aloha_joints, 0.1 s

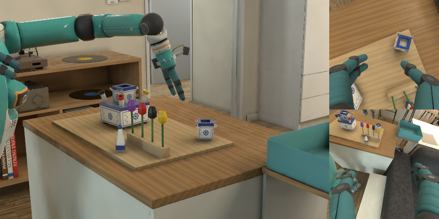R joints -31 48 119 135 -43 98 -113, 155 -405 334, 69 30 -66, 56 -79 22, 126, tips 0 -75 146, 12 74 147, -12 74 147. L joints 110 41 -71 74 -104 83 -34, 658 67 154, 35 -2 -94, -3 -100 1, 75, tips 0 47 145, 12 -45 147, -12 -45 147. Torso joints 419. Base. Camera 292 -1537 537, 19 95 -26, 98 -20 -2
[1.913, 0.720, -1.231, 1.292, -1.814, 1.440, -0.596, 0.59, 0.000, 0.047, 0.145, 0.012, -0.045, 0.147, -0.012, -0.045, 0.147, -0.544, 0.842, 2.068, 2.350, -0.752, 1.717, -1.979, 1.00, 0.000, -0.075, 0.146, 0.012, 0.074, 0.147, -0.012, 0.074, 0.147, 0.419, 0.000, 0.000, 0.000]

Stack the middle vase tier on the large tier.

[1.928, 0.565, -1.241, 1.039, -1.825, 1.351, -0.800, 0.60, 0.000, 0.047, 0.145, 0.012, -0.046, 0.147, -0.012, -0.046, 0.147, -0.543, 0.842, 2.068, 2.349, -0.752, 1.717, -1.980, 1.00, 0.000, -0.075, 0.146, 0.012, 0.074, 0.147, -0.012, 0.074, 0.147, 0.419, 0.000, 0.000, 0.000]
